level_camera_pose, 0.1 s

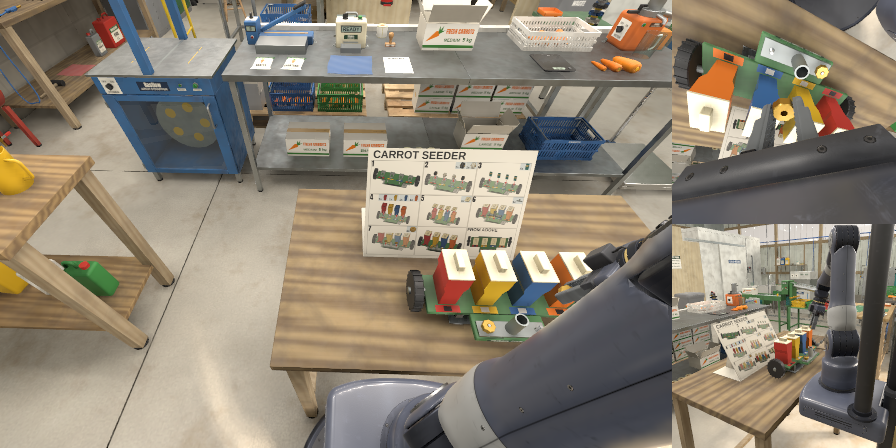R 423 495 261, -16 97 19, -79 0 -61, 24. Base. Camera 716, 0 76 65, 100 0 0
R606624315484597519421500439024 B500500500

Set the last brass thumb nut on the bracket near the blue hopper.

R610635313484597518423499436001
